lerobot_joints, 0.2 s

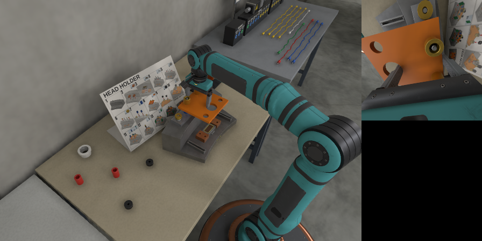R joints -13 -7 106 0 81 69, 569 114 190, 0 0 -100, 83 56 0, 97. Base. Camera -211 488 949, 65 -24 -72, -35 -94 1
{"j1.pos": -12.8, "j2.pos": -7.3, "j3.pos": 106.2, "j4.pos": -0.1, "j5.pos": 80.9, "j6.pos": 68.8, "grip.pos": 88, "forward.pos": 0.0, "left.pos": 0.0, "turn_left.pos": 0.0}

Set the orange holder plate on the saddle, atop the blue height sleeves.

{"j1.pos": -12.8, "j2.pos": -7.1, "j3.pos": 107.2, "j4.pos": -0.3, "j5.pos": 80.0, "j6.pos": 68.8, "grip.pos": 79, "forward.pos": 0.1, "left.pos": 0.0, "turn_left.pos": 0.0}
